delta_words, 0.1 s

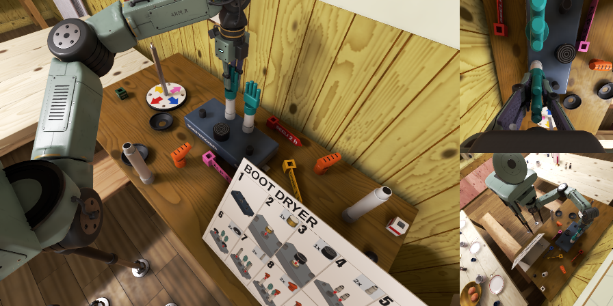R 10 431 571, -1 100 1, -70 0 -71, 17. Base. Camera 647, 1 82 57, 100 -2 0

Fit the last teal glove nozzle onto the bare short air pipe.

R down 16 tipaway 0 close 10
